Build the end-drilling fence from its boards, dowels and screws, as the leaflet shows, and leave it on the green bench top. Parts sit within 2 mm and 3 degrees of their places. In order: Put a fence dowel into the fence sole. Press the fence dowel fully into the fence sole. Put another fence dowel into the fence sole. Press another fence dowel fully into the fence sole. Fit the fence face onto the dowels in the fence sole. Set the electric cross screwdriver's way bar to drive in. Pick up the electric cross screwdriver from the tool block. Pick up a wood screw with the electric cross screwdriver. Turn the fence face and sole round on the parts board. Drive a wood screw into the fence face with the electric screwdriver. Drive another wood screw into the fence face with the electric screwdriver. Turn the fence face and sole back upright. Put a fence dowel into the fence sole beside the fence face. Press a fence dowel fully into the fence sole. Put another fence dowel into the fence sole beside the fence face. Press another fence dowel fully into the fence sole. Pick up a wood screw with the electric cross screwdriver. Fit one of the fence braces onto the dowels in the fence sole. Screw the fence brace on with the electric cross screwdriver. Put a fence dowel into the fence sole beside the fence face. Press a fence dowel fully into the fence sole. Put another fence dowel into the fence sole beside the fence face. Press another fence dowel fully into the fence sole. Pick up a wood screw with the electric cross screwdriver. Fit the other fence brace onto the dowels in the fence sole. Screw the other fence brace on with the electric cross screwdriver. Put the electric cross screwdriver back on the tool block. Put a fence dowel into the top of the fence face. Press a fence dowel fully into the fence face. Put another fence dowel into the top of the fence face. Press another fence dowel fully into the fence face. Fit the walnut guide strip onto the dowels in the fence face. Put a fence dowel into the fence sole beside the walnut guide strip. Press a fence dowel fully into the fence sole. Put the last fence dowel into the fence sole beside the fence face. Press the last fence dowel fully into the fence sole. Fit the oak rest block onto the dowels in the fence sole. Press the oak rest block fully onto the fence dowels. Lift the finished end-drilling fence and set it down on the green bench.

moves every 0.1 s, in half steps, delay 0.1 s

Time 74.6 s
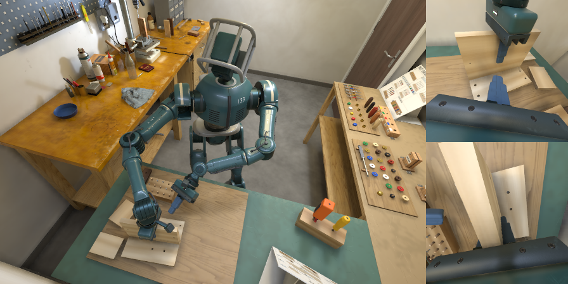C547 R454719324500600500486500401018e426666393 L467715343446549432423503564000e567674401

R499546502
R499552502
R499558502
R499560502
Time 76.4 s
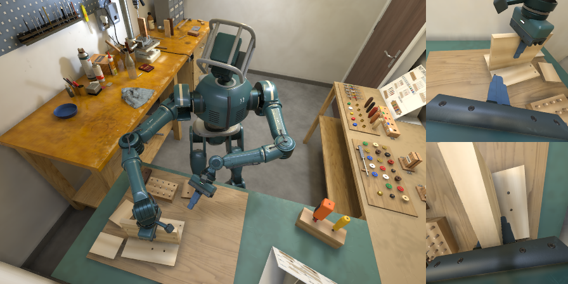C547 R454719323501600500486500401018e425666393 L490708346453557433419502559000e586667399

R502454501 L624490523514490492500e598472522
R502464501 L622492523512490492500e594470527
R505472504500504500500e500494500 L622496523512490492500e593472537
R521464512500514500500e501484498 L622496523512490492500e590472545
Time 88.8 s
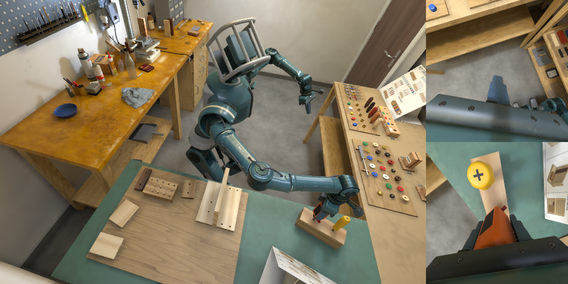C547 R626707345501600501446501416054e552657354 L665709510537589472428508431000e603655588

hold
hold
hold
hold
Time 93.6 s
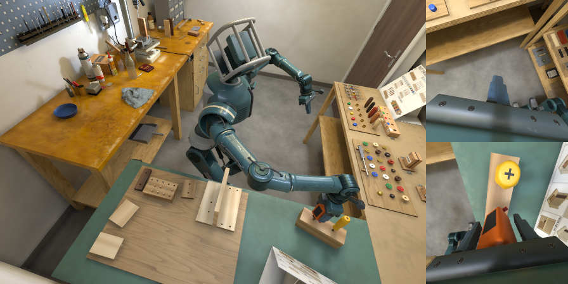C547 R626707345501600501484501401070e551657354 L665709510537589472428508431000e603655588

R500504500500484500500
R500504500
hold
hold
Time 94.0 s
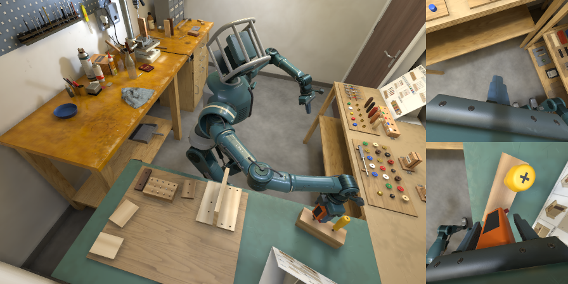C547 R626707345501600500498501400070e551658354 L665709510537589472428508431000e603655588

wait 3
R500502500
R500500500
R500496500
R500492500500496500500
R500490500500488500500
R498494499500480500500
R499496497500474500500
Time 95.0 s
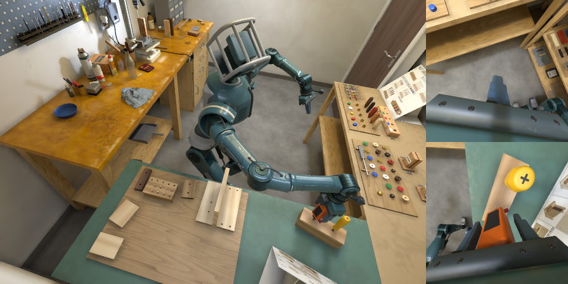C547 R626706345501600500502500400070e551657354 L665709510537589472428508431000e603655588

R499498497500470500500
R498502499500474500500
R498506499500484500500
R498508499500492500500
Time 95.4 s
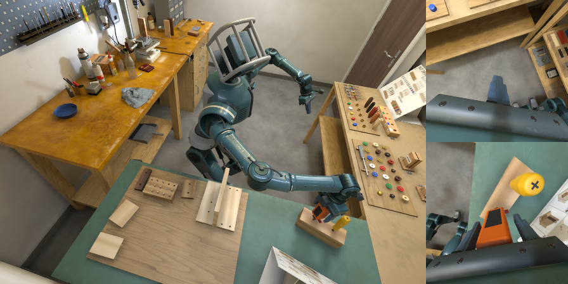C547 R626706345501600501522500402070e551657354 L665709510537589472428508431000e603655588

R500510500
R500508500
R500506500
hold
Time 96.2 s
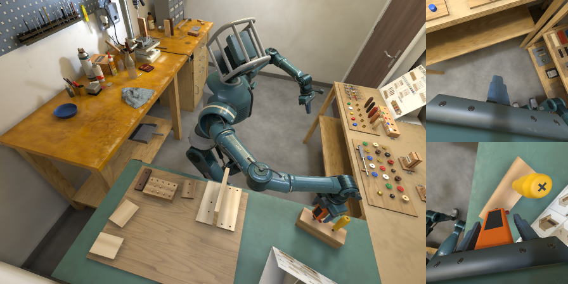C547 R626707345501600501525500403070e551658354 L665709510537589472428508431000e603655588

hold
hold
hold
R501504498502500501460
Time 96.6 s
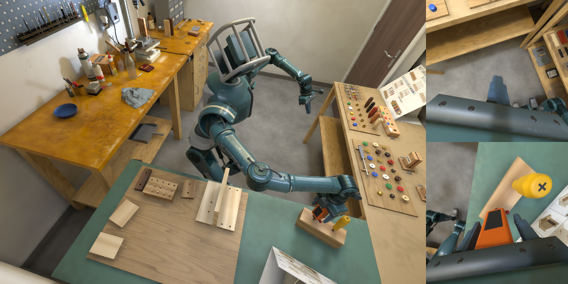C547 R626707345501600501525500403070e551658354 L665709510537589472428508431000e603655588

R501504498502500501460
R500504500500502500460
R500504500499502502460
R498504499499500502460
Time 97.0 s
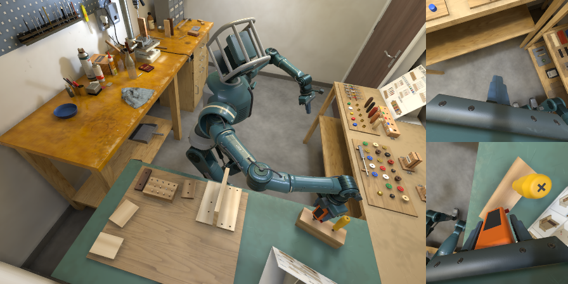C547 R626707345502600501525501403052e551658354 L665709510537589472428508431000e603655588

R499504502500500500490
R500504500500500500490
R500504500502500501490
hold
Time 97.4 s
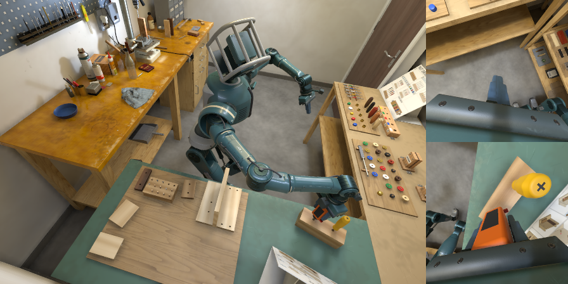C547 R626707345501600501525500403046e551658354 L665709510537589472428508431000e603655588

hold
hold
hold
hold
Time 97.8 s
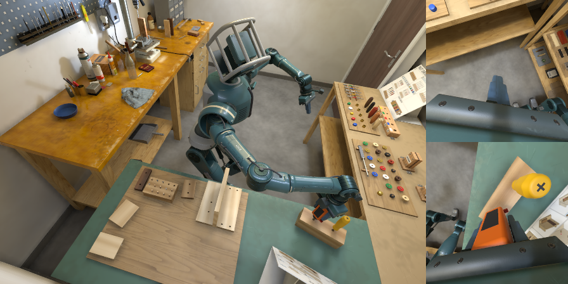C547 R626707345501600501525501403046e551658354 L665709510537589472428508431000e603655588

hold
hold
hold
hold
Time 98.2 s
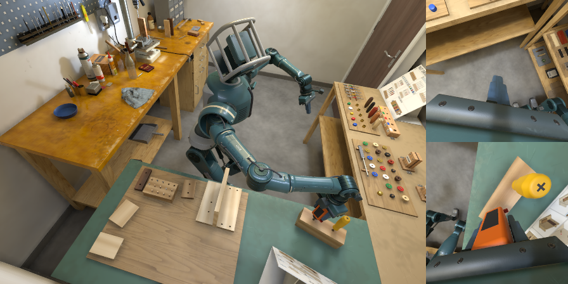C547 R626707345501600501525501403046e551658354 L665709510537589472428508431000e603655588

hold
hold
hold
hold
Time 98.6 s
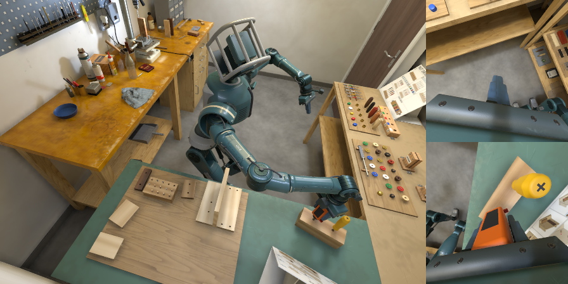C547 R626707345501600501525501403046e551658354 L665709510537589472428508431000e603655588

hold
hold
hold
hold
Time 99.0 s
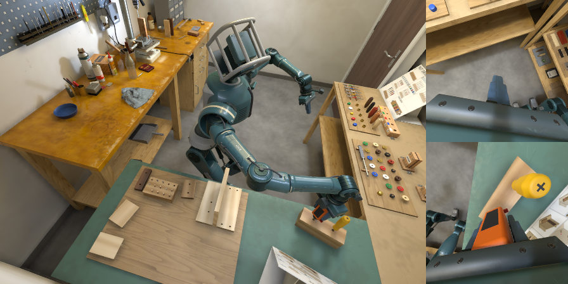C547 R626707345501600501525501403046e551658354 L665709510537589472428508431000e603655588

hold
hold
hold
hold
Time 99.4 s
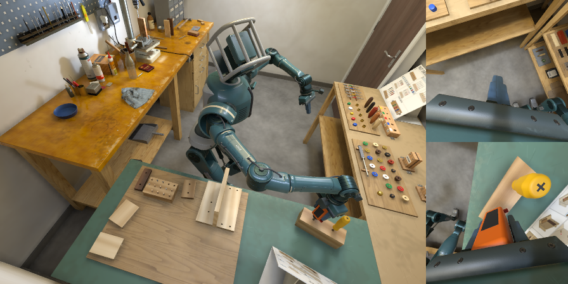C547 R626707345501600501525501403046e551658354 L665709510537589472428508431000e603655588

hold
hold
hold
hold
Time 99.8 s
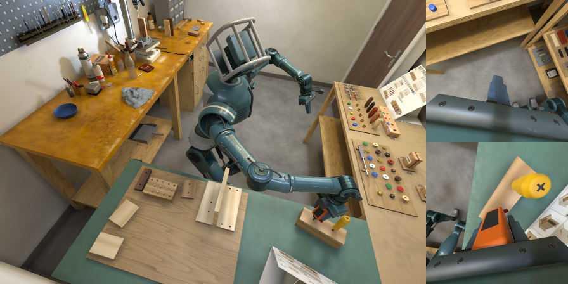C547 R626707345501600501525501403046e551658354 L665709510537589472428508431000e603655588

hold
R499502502
R500500500
hold
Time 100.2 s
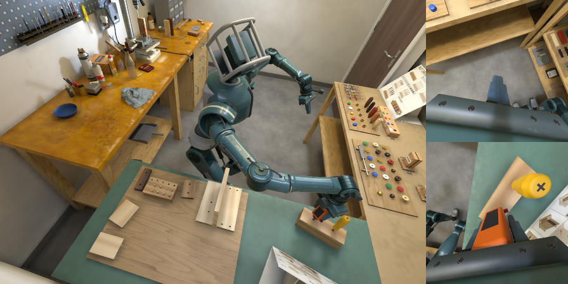C547 R626707345501600501525501403046e551658354 L665709510537589472428508431000e603655588

hold
R499500502
hold
R499500502500500500500
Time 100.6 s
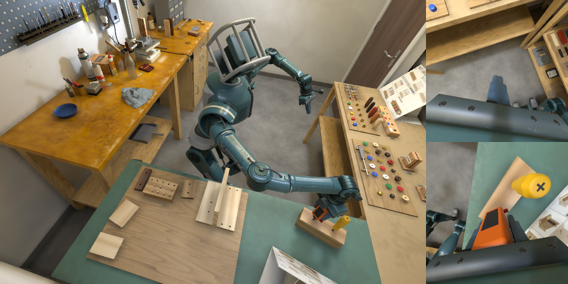C547 R626707345501600501525501403046e551658354 L665709510537589472428508431000e603655588

hold
hold
R500500500502500501512
hold
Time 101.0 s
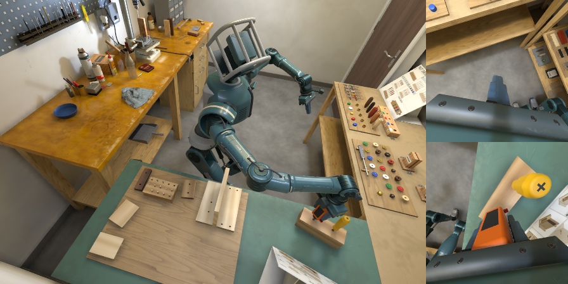C547 R626707345501600501525500403048e551658354 L665709510537589472428508431000e603655588

R500500500500500500500
hold
hold
R500498500
R500496500
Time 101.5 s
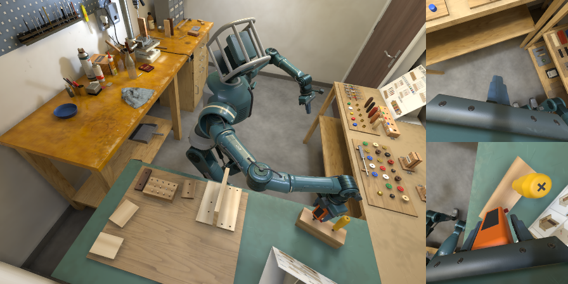C547 R626707345501600501525501403058e551658354 L665709510537589472428508431000e603655588

R500494500500498500500
R500492500500494500500
R500494500500486500500
R500498500500480500500
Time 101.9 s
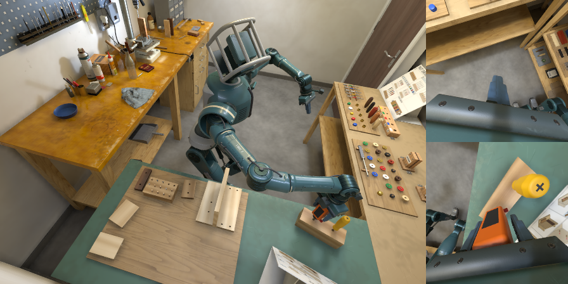C547 R626706345501600501527500404058e551657354 L665709510537589472428508431000e603655588

R502502501500478500500
R502504501500482500500
R500504500500488500500e500496500
R500506500
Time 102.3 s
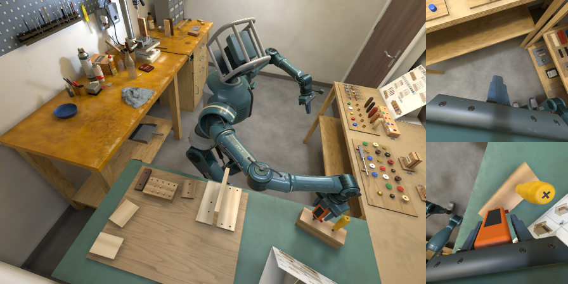C547 R626706345501600501541500409058e551657354 L665709510537589472428508431000e603655588

R500506500
hold
R500502500
hold
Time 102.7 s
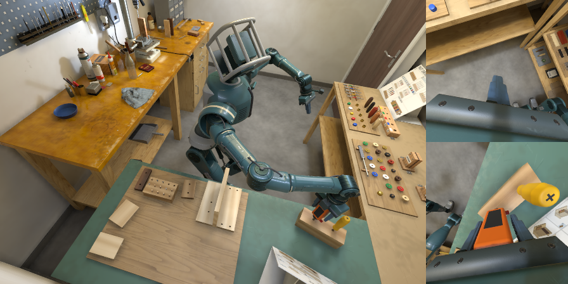C547 R626707345501600501543500410058e551657354 L665709510537589472428508431000e603655588

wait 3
R500500500500500500460
R500500500500500500460
R500500500500500500460
R500500500500500500460
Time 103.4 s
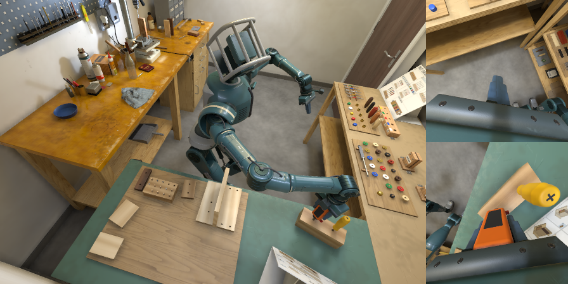C547 R626707345501600501543500409042e551657354 L665709510537589472428508431000e603655588

R500500500500500500490
R500500500500500500490
R500500500500500500490
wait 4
R500492500
R500484500
R500470500
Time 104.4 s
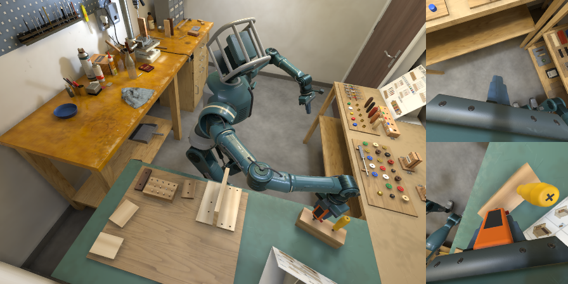C547 R626707345501600501543500409042e551657354 L665709510537589472428508431000e603655588

R500460500
R500448500
R500440500
R500434500
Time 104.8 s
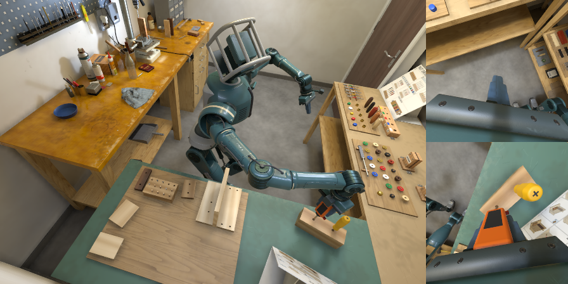C547 R626698345501600501543500410042e551654354 L665709510537589472428508431000e603655588

R500434500
R500446500
R500462500
R500480500
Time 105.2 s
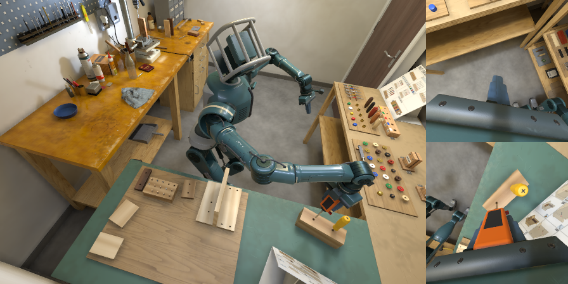C547 R626686345501600501543500410042e553649356 L665709510537589472428508431000e603655588

hold
R500498500
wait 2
B500500494
B499499483
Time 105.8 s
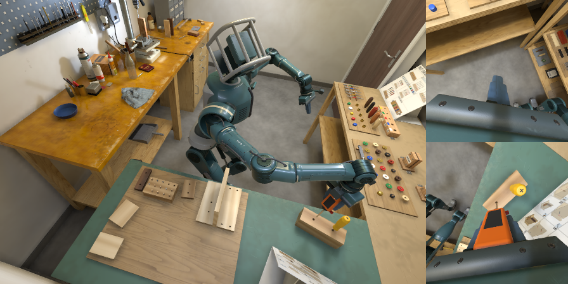C547 R626684345501600501543500410042e553647356 L665709510537589472428508431000e603655588

B498499471
B497499460
B496499449
B496498440
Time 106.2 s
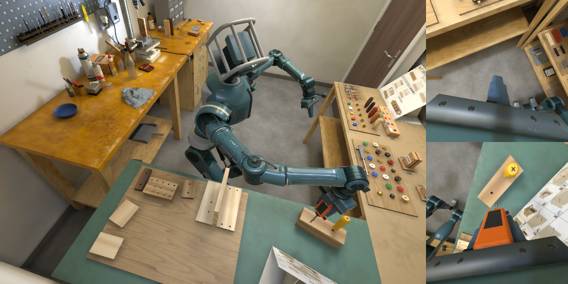C547 R614684337501600501535500406042e543647354 L666709498535589469423508436000e611655581

B496498433
B495498428
B495498424
B495498422
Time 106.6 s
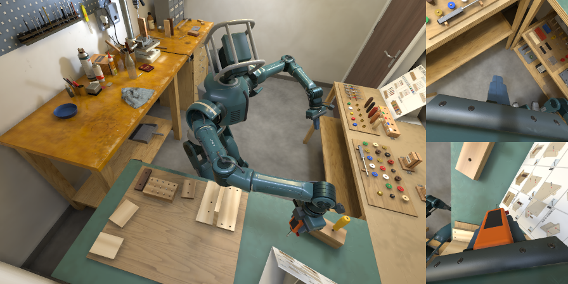C547 R578685320502600500514500401042e507648353 L664709466527589462411508455000e631655556

B495498422
B495498424
B495498427
B495498434
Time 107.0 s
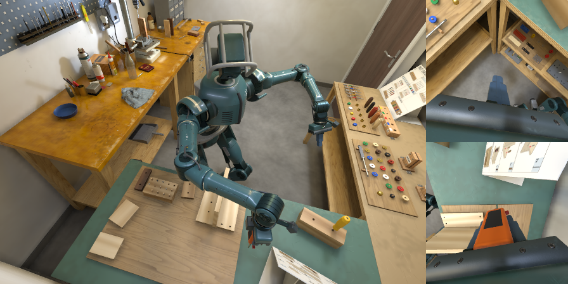C547 R542684312502600500493500400042e484648357 L656709437518589458404508474000e641655535

B496498441
B497498451
B498499461
B498499472
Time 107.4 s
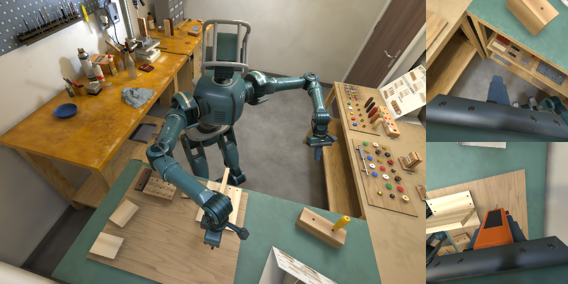C547 R509684311502600500475500403042e460648366 L645709413511589455401508492000e647655513

B499500483
B499500493
B500500492
B500498481
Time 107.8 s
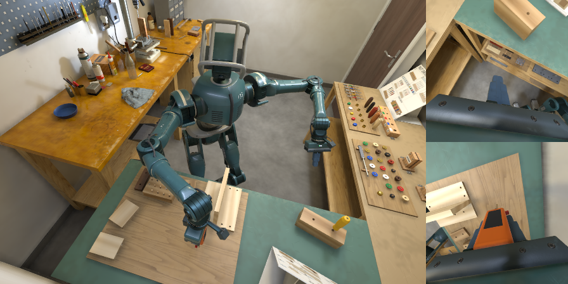C547 R499684312502600500470500405042e453648370 L640709406508589454400508498000e648655505

B499498467
B498497456
B498496447
B498496439
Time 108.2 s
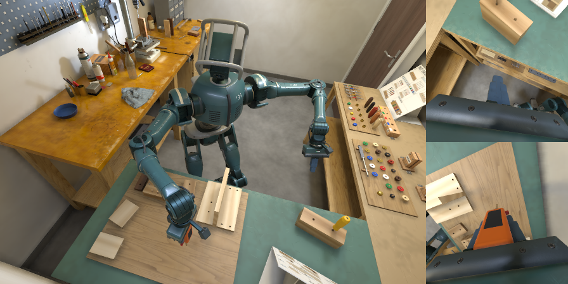C547 R483685314501600500462500408042e443648375 L632709395504589454401508507000e649655494

B498496432
B498495426
B498495423
B498495422
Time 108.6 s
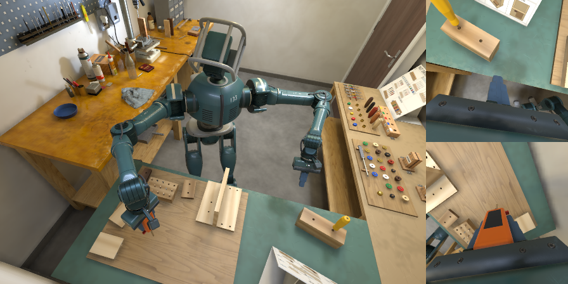C547 R448684323501600499444500417042e421648392 L611709374494589454404508526000e646655467

B498495422
B498495425
B498496429
B498496435
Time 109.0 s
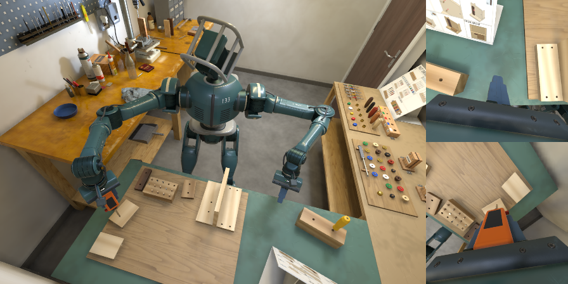C547 R411684343501600499426500432042e400648416 L580709354484589457413508548000e637655436

B498496442
B498497452
B499498463
B499498473
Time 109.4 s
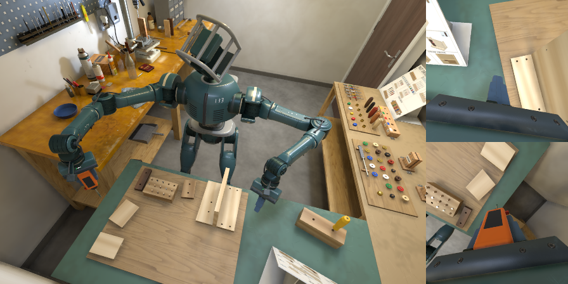C547 R384685365501600499415500448042e387648440 L553709344476589460423508564000e623655413

B500499485
hold
hold
hold
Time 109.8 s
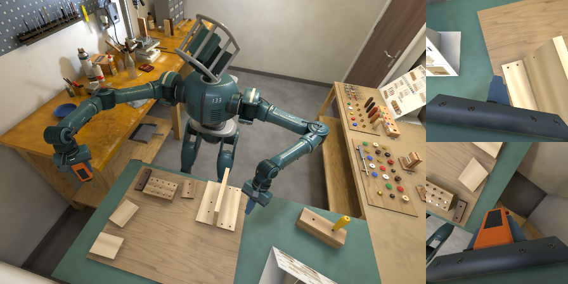C547 R380685370501600499413500451042e386648443 L547709343475589461426508567000e621655410

hold
hold
hold
hold
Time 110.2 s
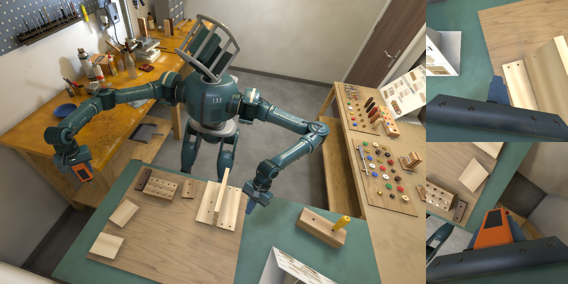C547 R380684370501600499413500451042e386648443 L548709343475589461426508566000e621655410

R516490504500494500500
R537484510500488500500
R565480516500480500500
R584482521500474500500
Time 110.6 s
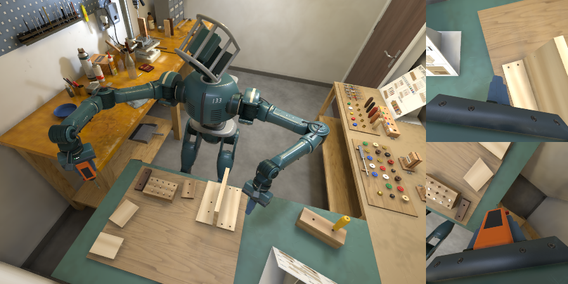C547 R385683371501600499416500446042e386647444 L548709343475589461426508566000e621655410

R595486525500470500500
R602492530501468498500
R604496531501466498500
R602500530500466500500
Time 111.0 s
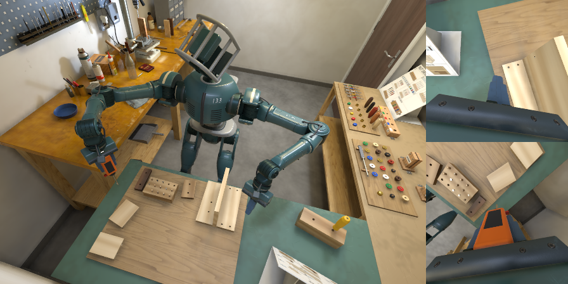C547 R406681377501600499431499428042e384647446 L548709343475589461426508566000e621655410

R602504530500468500500
R602508530503468499500
R602510530503468499500
R600514529500468500500e521496474
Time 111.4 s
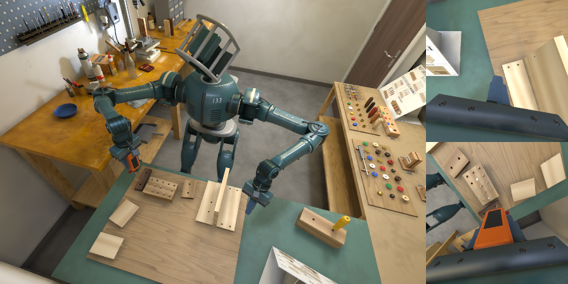C547 R427682383500600499450499413042e386647444 L548709343475589461426508566000e621655410

R596522528500468500500e524498471
R587528524500472500500
R565530516501480498500
R541524509501486498500
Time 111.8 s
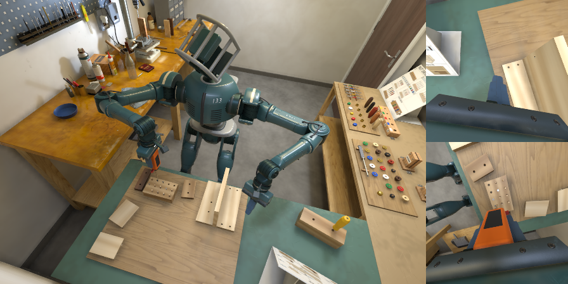C547 R447688388500600499470499405042e391648437 L548709343475589461426508566000e621655410

R519514505
R506504502500498500500
R500498500
hold
hold
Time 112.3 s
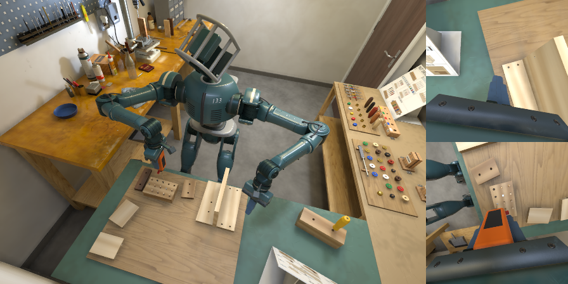C547 R451691389500600500475500403042e393649435 L548709343475589461426508566000e621655410

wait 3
R498500499
R498504499
R496506499
R496508500500498500500
R496508500
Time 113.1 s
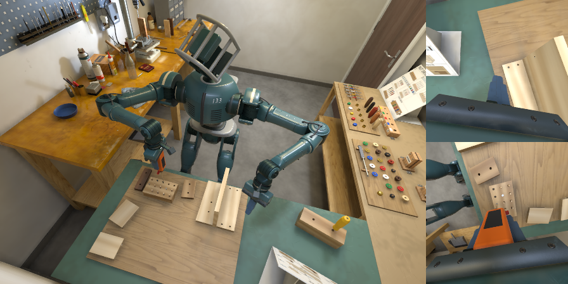C547 R450691389500600500474500403042e392650435 L548709343475589461426508566000e621655410

R498508499
R498508499502500501500
R500508500
R500506500
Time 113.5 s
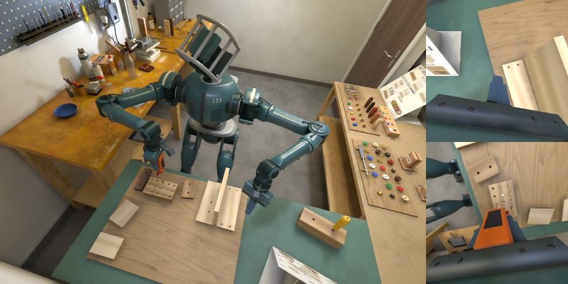C547 R450694389500600500475500403042e392651435 L548709343475589461426508566000e621655410

R500504500
R500504500
R500504500
R500506500
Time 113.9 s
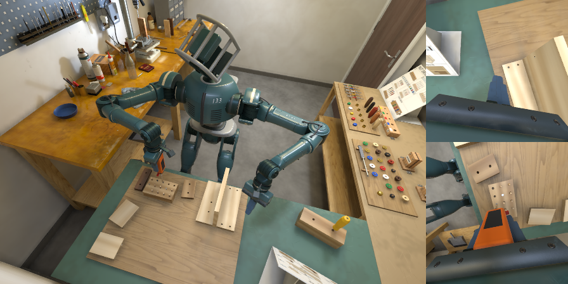C547 R450695389500600500475500403042e392652435 L548709343475589461426508566000e621655410

R500508500
R500498500
hold
hold
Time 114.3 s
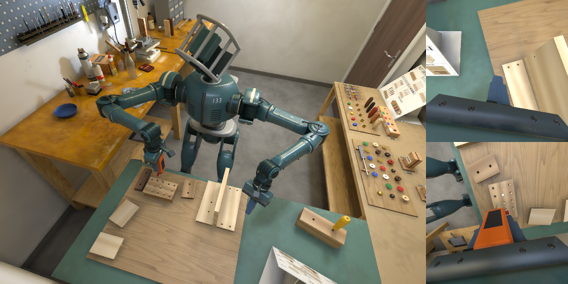C547 R450695389500600501475501403042e392652435 L548709343475589461426508566000e621655410

hold
hold
hold
R500502500
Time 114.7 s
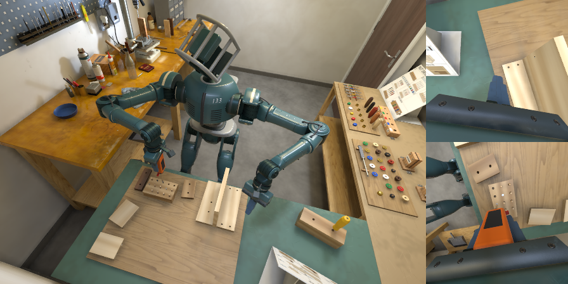C547 R450695389500600500475500403042e392652435 L548709343475589461426508566000e621655410

R500506500
hold
hold
R500498500
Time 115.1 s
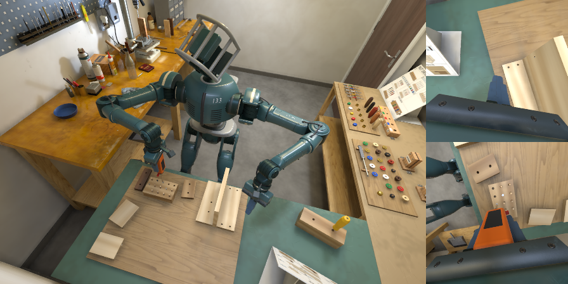C547 R450696389500600500475500403042e392652435 L548709343474589461426508566000e621655410

R500492500
R500486500
R502480501
R500476500
